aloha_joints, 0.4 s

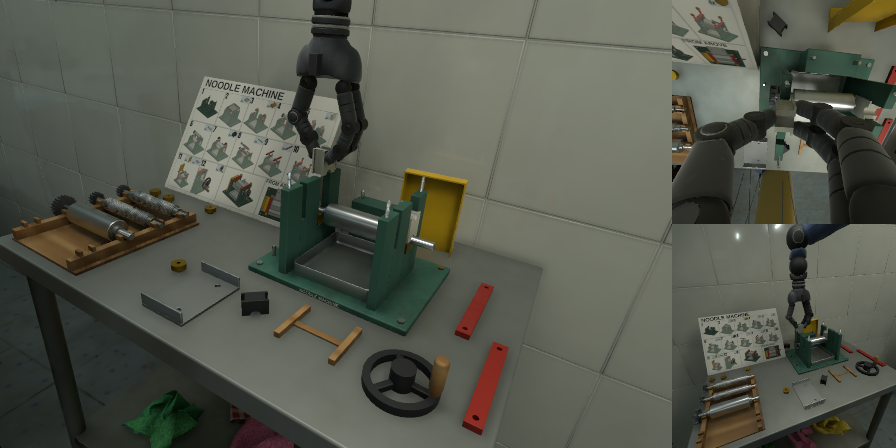R joints 97 53 -118 94 -68 1 -113, 766 -458 1011, -1 -2 -100, -45 -89 2, 18, tips 0 -20 176, 15 22 178, -15 20 178. Torso joints 913. Camera 60 -482 1193, 91 -1 -42, 3 -100 8
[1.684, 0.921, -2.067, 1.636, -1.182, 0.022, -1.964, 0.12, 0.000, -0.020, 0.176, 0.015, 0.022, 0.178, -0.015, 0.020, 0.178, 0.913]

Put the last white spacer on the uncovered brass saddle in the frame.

[1.672, 0.915, -2.069, 1.626, -1.175, 0.020, -1.969, 0.02, 0.000, -0.004, 0.169, 0.015, 0.008, 0.174, -0.015, 0.007, 0.173, 0.913]
